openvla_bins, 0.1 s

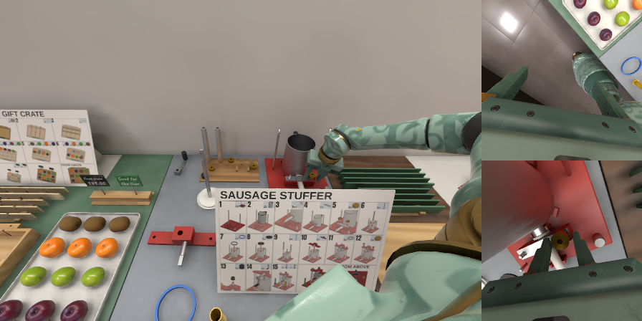R 274 61 739, -10 58 81, 96 26 -7, 37. L -511 259 138, 0 72 70, 87 -34 35, 110. Base. Camera 625, 0 -72 -69

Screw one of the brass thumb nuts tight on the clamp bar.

128 128 128 133 104 92 98 128 128 128 128 128 128 255 128 128 128
